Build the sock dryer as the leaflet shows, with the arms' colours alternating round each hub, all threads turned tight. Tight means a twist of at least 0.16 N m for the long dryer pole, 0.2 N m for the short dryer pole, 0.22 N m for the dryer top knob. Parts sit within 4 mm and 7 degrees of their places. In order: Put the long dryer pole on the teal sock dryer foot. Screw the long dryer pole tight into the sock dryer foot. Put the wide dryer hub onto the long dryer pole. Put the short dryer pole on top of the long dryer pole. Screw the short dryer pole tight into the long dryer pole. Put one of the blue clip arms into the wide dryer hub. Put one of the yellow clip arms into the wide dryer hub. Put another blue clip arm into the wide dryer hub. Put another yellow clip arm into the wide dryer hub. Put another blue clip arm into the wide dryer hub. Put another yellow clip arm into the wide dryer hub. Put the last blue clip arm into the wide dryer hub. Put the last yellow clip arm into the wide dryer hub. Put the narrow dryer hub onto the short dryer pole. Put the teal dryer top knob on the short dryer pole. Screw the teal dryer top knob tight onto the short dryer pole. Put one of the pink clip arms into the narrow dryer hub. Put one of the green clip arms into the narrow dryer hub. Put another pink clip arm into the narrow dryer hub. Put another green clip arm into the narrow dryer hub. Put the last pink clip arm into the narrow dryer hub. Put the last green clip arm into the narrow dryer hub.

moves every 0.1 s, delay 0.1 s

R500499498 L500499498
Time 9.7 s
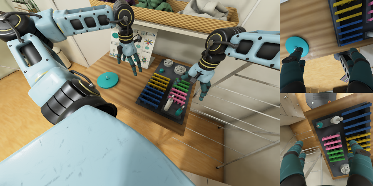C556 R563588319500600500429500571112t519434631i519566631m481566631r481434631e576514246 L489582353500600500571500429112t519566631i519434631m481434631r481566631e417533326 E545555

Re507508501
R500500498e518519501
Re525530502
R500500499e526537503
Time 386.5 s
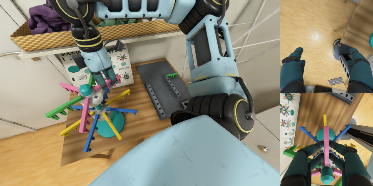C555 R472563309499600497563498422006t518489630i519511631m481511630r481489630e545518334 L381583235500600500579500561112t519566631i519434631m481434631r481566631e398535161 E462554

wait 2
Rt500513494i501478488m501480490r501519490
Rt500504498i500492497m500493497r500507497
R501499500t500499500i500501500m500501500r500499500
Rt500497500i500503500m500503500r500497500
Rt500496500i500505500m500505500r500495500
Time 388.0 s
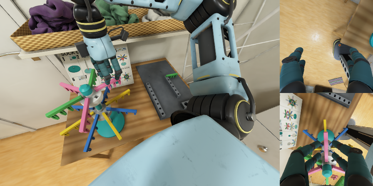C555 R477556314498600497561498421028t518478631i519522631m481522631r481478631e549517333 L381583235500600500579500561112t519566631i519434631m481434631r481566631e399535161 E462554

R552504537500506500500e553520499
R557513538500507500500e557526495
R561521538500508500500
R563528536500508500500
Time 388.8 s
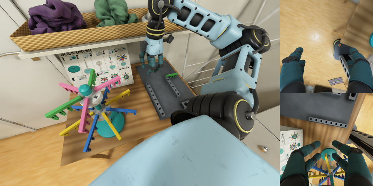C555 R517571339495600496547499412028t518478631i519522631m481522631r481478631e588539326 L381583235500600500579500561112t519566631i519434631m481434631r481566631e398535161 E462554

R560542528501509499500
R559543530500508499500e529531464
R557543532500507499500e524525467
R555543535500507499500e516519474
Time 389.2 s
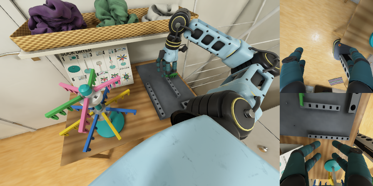C555 R538585349495600496537499407028t518478631i519522631m481522631r481478631e601551313 L381583235500600500579500561112t519566631i519434631m481434631r481566631e398535161 E462554

R552544538501506499500e511513480
R547543542501505500500e505507490
R541542546501504500500
R533539551
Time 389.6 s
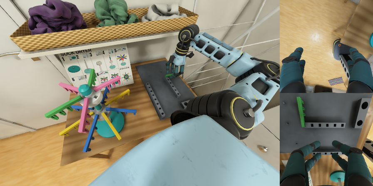C555 R555601363494600496531498405028t518478631i519522631m481522631r481478631e606557306 L381583236500600500579500561112t519566631i519434631m481434631r481566631e398535161 E462554

R526537554
R520535553502500500500
R517534549
R513530539503500500500
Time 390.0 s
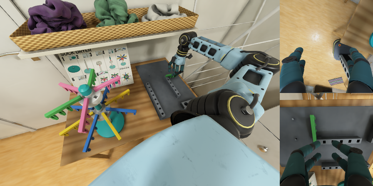C555 R564614381493600495529497404028t518478631i519522631m481522631r481478631e601553313 L381583235500600500579500561112t519566631i519434631m481434631r481566631e398535161 E462554

R509526528
R505523515
R502520506
R500514501
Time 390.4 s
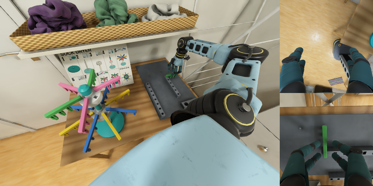C555 R568624391493600497529499404028t518478631i519522631m481522631r481478631e594550322 L381583235500600500579500561112t519566631i519434631m481434631r481566631e398535161 E462554

hold
hold
hold
hold
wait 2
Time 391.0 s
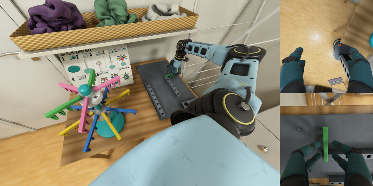C555 R567626391494600498529500404028t518478631i519522631m481522631r481478631e594551322 L381583235500600500579500561112t519566631i519434631m481434631r481566631e398535161 E462554

hold
hold
R499499498
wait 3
R499503499t500504500i500495500m500496500r500504500
R498507500
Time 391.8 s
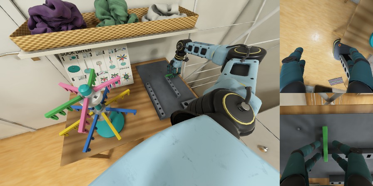C555 R567626391494600498529500404028t518478631i519522631m481522631r481478631e594551322 L381583235500600500579500561112t519566631i519434631m481434631r481566631e398535161 E462554

R498509500t500504500i500495500m500496500r500504500
R499509500t500504500i500495500m500496500r500504500
R500506499t500504500i500495500m500496500r500504500
Rt500504500i500495500m500496500r500504500
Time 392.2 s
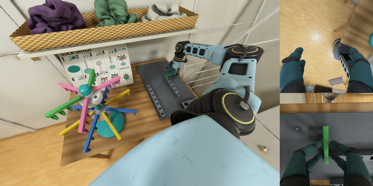C555 R567629391494600498529500404017t518483631i519516631m481518631r481482631e593551323 L381583235500600500579500561112t519566631i519434631m481434631r481566631e398535161 E462554

Rt500504500i500495500m500496500r500504500
R500497499t500504500m500496500r500504500
R500491499t500499500i500500499m500496500r500504500
R500484498t501501500i500497499m500499500r500501500
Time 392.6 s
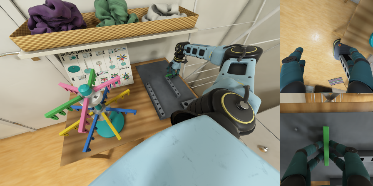C555 R567630391494600498529500404009t518487631i519512632m481513631r481486631e592551323 L381583235500600500579500561112t519566631i519434631m481434631r481566631e398535161 E462554

R498478495t501511495i500481491m500484493r500516493
R496474489t500521489i500468481m500471482r500530482
R490471477t500525486i500464475m500466477r500535476
R485469466500500499500t500523487i500466477m500468479r500533478
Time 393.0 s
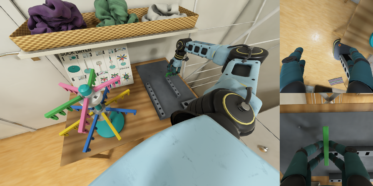C555 R566622389494600498529500404006t519488630i519510631m481511630r481489630e597551319 L381583235500600500579500561112t519566631i519434631m481434631r481566631e398535161 E462554

R480467456500501499500t500522488m500469480
R476467451499502499500r500532479
R472467449499505499500e513510480
R469467449498508499500e509510485
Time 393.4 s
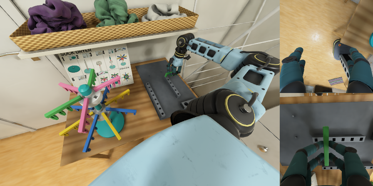C555 R558610374495600499528501404005t519489630i519510630m481511630r481489630e603554310 L381583235500600500579500561112t519566631i519434631m481434631r481566631e398535161 E462554

R467468450498511500500
R466468451498512500500
R465469451498513500500
R464469452498514500500
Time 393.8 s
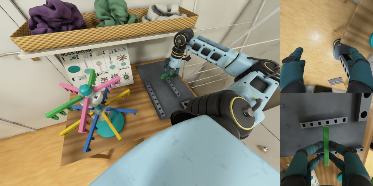C555 R546599357496600499515500401005t519489630i519510630m481511630r481489630e605556307 L381583235500600500579500561112t519566631i519434631m481434631r481566631e398535161 E462554

R463469452498515500500
R463469452498515500500
R463470452498515499500
R462470453498515500500
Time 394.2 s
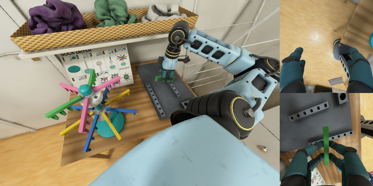C555 R535590343496600500499500400005t519489630i519510630m481511630r481489630e603554310 L381583235500600500579500561112t519566631i519434631m481434631r481566631e398535161 E462554

R461470454498515500500
R459470454498514500500
R458471455498513500500
R457471456498512500500e456459529
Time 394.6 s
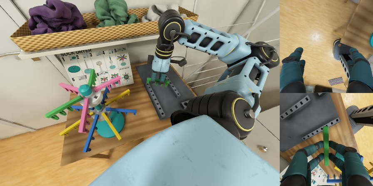C555 R521579327497600500480499402005t519489630i519510630m481511630r481489630e595546320 L381583235500600500579500561112t519566631i519434631m481434631r481566631e398535161 E462554

R455472457498510500500
R454472459498509500500
R452473460498506500500
R449474463498504500500
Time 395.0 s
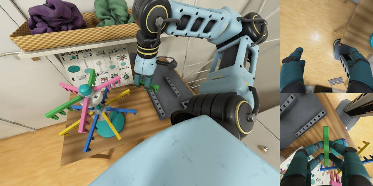C555 R505568312498600500468499405005t519489630i519510630m481511630r481489630e579530330 L381583235500600500579500561112t519566631i519434631m481434631r481566631e398535161 E462554

R447475465e437460501
R447477467
R452480470499501501500
R460485474
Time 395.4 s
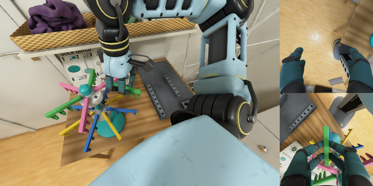C555 R485558299499600499464499407005t519489630i519510630m481511630r481489630e552513331 L381583235500600500579500561112t519566631i519434631m481434631r481566631e398535161 E462554

R472494482
R483501488
R492504494
hold
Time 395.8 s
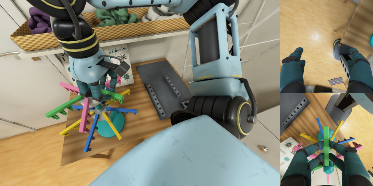C555 R475557293499600499464498407005t519489630i519510630m481511630r481489630e543510329 L381583235500600500579500561112t519566631i519434631m481434631r481566631e398535161 E462554

hold
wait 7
Rt500521489i501467478m501469479r501532478
R503500501
hold
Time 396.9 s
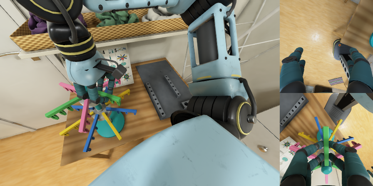C555 R474557293498600498464498407005t519489630i519510630m481511630r481489630e542510329 L381583235500600500579500561112t519566631i519434631m481434631r481566631e398535161 E462554

hold
hold
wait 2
R503500499501500500500i501466478m501468479r501533478
R503502499
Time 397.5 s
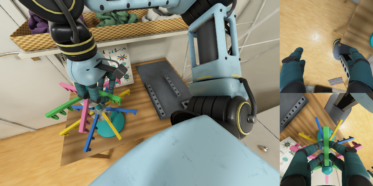C555 R474557293498600498464498407005t519489630i519510630m481511630r481489630e543510329 L381583235500600500579500561112t519566631i519434631m481434631r481566631e398535161 E462554

R503503499501500501500
R502504499
R502504500
R501504500
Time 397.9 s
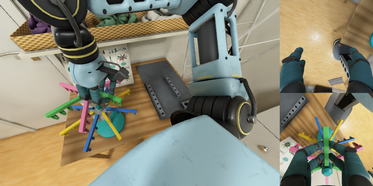C555 R475559293497600500464499407005t519489630i519510631m481511630r481489630e543511329 L381583235500600500579500561112t519566631i519434631m481434631r481566631e398535161 E462554

R501503500
R502502500
R502502499t499521489i501467478m501468479r501532478
R502503500
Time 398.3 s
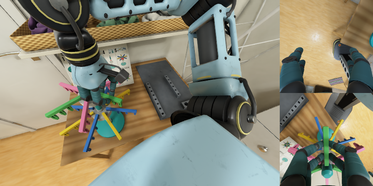C555 R475560293497600500464499407005t518489630i519510630m481511630r481489630e543511329 L381583235500600500579500561112t519566631i519434631m481434631r481566631e398535161 E462554

R501503500
R501505500
R501499500i501466478m501468478r501532478
R501499500
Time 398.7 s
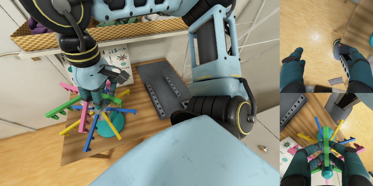C555 R475560293497600500464498407005t518489630i519510630m481511630r481489630e543511330 L381583235500600500579500561112t519566631i519434631m481434631r481566631e398535161 E462554

hold
hold
hold
hold
R502500499i501466477m501468478r501533478
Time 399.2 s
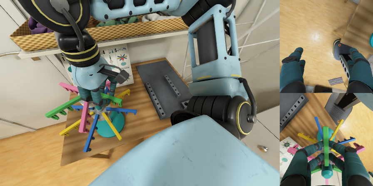C555 R475560293497600500464499407005t518489630i519510631m481511630r481489630e543511329 L381583235500600500579500561112t519566631i519434631m481434631r481566631e398535161 E462554

R503500498
R504501498
hold
R504502500
R504502501
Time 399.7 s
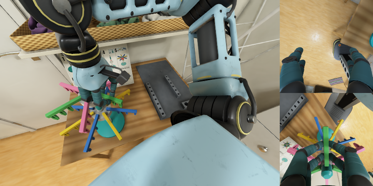C555 R475560292497600500464499407005t518489630i519510631m481511630r481489630e544511329 L381583235500600500579500561112t519566631i519434631m481434631r481566631e399535161 E462554

R504501501500500499500
R503501502
R502501502
R501501501
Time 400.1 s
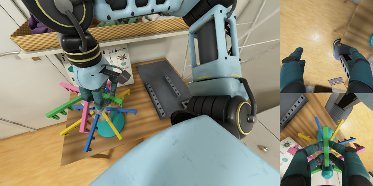C555 R475560293497600500464499407005t518488630i519510630m481511630r481489630e544511330 L381583235500600500579500561112t519566631i519434631m481434631r481566631e399535161 E462554

R500501500
hold
R500501499
R501501498
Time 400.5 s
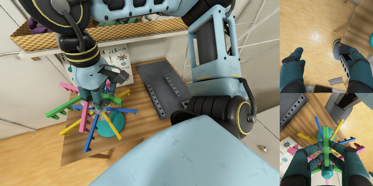C555 R474560293497600500464499407005t518489630i519510630m481511630r481489630e543511330 L381583235500600500579500561112t519566631i519434631m481434631r481566631e398535161 E462554

R501501498
R502501498
R503501498
R504501500
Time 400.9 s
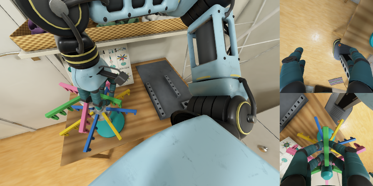C555 R474561292498600500463499407005t518489630i519510631m481511630r481489630e543511329 L381583235500600500579500561112t519566631i519434631m481434631r481566631e398535161 E462554

hold
hold
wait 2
R502500500
R501501500
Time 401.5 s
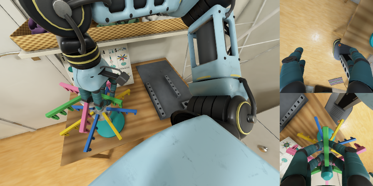C555 R475561292497600500463499407005t518489630i519510630m481511630r481489630e543511330 L381583235500600500579500561112t519566631i519434631m481434631r481566631e399535161 E462554

hold
R501502500
R501503500
R501505500
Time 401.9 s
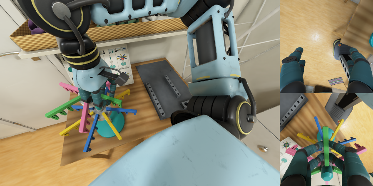C555 R474561293498600500464499407005t518489630i519510630m481511630r481489630e543511330 L381583235500600500579500561112t519566631i519434631m481434631r481566631e398535161 E462554

R501506500
R502507500
R502506500
R502504500
